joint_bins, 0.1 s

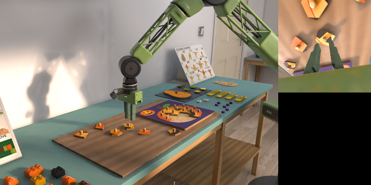R joints 4 47 91 0 43 -36, 934 -68 48, -1 0 -100, 52 -85 0, 25. Torso joints 557. Base. Camera 1195 1026 497, -26 -93 -28, -96 27 0

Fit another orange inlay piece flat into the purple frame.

128 129 127 128 129 129 61 128 128 128 128
